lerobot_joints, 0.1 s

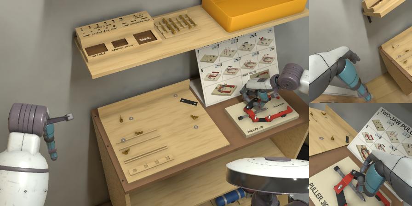R joints 147 79 -109 116 84 -53 21, 701 -373 49, 1 3 -100, 94 34 2, 6, tips 25 38 134, 27 74 136, 9 56 78. L joints 144 80 -69 106 87 -93 26, 643 495 317, 0 0 -100, -100 0 0, 119, tips 22 14 152, 30 -130 154, 6 -130 154. Torso joints 282. Base. Camera -136 444 1195, 64 -26 -72, -40 -92 -2
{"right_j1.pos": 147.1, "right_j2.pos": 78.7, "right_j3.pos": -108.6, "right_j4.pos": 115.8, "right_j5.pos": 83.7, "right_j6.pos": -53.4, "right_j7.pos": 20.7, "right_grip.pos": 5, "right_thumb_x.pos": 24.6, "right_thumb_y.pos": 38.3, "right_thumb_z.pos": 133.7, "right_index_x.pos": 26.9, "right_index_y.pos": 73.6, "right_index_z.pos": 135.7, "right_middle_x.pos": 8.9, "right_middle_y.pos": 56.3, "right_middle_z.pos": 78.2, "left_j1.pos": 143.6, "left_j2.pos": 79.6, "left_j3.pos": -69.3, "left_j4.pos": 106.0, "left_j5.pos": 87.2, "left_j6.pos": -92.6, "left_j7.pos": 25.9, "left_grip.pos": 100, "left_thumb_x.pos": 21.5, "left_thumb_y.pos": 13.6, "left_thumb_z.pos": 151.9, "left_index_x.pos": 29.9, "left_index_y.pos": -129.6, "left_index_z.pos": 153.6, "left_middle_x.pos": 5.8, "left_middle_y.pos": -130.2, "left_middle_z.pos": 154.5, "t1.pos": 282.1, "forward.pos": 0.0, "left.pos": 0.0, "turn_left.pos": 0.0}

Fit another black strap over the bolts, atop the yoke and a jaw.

{"right_j1.pos": 147.0, "right_j2.pos": 78.4, "right_j3.pos": -108.5, "right_j4.pos": 115.6, "right_j5.pos": 83.7, "right_j6.pos": -53.4, "right_j7.pos": 20.7, "right_grip.pos": 0, "right_thumb_x.pos": 25.0, "right_thumb_y.pos": 49.3, "right_thumb_z.pos": 129.1, "right_index_x.pos": 28.6, "right_index_y.pos": 64.3, "right_index_z.pos": 131.1, "right_middle_x.pos": 8.9, "right_middle_y.pos": 56.4, "right_middle_z.pos": 78.1, "left_j1.pos": 143.6, "left_j2.pos": 79.6, "left_j3.pos": -69.3, "left_j4.pos": 106.0, "left_j5.pos": 87.2, "left_j6.pos": -92.6, "left_j7.pos": 25.9, "left_grip.pos": 100, "left_thumb_x.pos": 21.5, "left_thumb_y.pos": 13.6, "left_thumb_z.pos": 151.9, "left_index_x.pos": 29.9, "left_index_y.pos": -129.6, "left_index_z.pos": 153.6, "left_middle_x.pos": 5.8, "left_middle_y.pos": -130.2, "left_middle_z.pos": 154.5, "t1.pos": 282.1, "forward.pos": -0.1, "left.pos": 0.1, "turn_left.pos": 0.0}
